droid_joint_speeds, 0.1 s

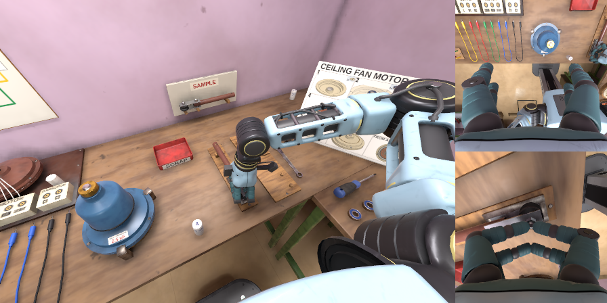R joints 105 62 -115 132 88 -72 -94, 357 -179 42, 2 9 -100, -96 28 1, 3, tips 19 -10 108, 19 10 108, -19 5 107, -19 -6 107. L joints 160 31 -129 69 -39 116 -60, 412 241 459, 0 0 -100, 0 -100 0, 112, tips 19 66 131, 19 -66 131, -19 -66 131, -19 66 131. Torso joints 615. Base. Head -25 47. Camera 125 -33 515, 62 -29 -73, -42 -91 0

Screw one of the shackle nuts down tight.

[-0.05, 0.00, 0.06, -0.01, -0.18, -0.12, 2.21, 1.00, 0.000, 0.011, -0.009, 0.000, 0.000, 0.000, 0.000, 0.000, 0.000, 0.000, 0.000, 0.000, 0.01, 0.00, 0.00, 0.01, 0.00, 0.00, 0.00, 0.00, 0.000, 0.000, 0.000, 0.000, 0.000, 0.000, 0.000, 0.000, 0.000, 0.000, 0.000, 0.000, 0.000, 0.000, 0.000, 0.00, 0.00, 0.00]
